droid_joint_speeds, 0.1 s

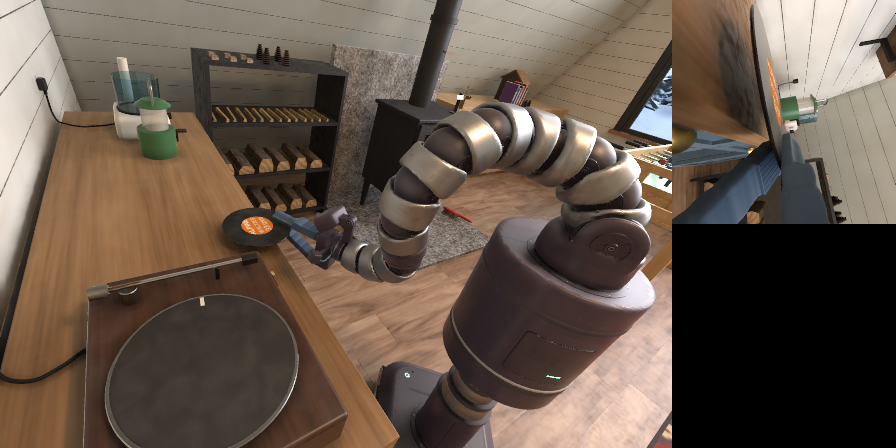R joints 104 28 -28 30 59 -33 114, -65 -657 33, -27 -96 1, -1 1 100, 2. Torso joints 175. Camera 618 -400 519, -83 -12 -55, -25 96 16

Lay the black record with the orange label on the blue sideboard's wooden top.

[0.16, 0.07, 0.05, -0.05, -0.21, -0.05, -0.23, 1.00, 0.000]
